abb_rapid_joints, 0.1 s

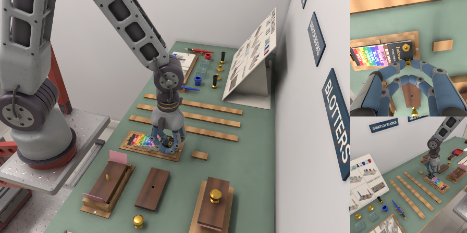R joints -16 16 133 -7 32 27, 663 92 906, 0 -6 -100, 100 -10 1, 8, tips 18 -12 146, 18 12 146, -18 5 144, -18 -5 143. Torso joints 384. Base. Camera 845 -433 1498, -22 73 -65, 96 29 0
MoveAbsJ [-16.2,16.5,132.6,-6.6,32.0,27.4], vmax, fine, tool0;
g_MoveTo 8.0;
Set_thumb [18.2,-12.0,145.8];
Set_index [18.4,12.0,145.8];
Set_middle [-18.4,5.3,143.5];
Set_ring [-18.4,-5.5,143.4];
Set_torso [384.0];
Set_base [0.0,0.0,0.0];

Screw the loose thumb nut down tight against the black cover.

MoveAbsJ [-16.3,16.5,132.6,-4.5,33.4,54.4], vmax, fine, tool0;
g_MoveTo 0.0;
Set_thumb [18.3,1.4,139.9];
Set_index [18.4,-9.6,135.0];
Set_middle [-18.4,-9.0,135.9];
Set_ring [-18.4,9.4,135.5];
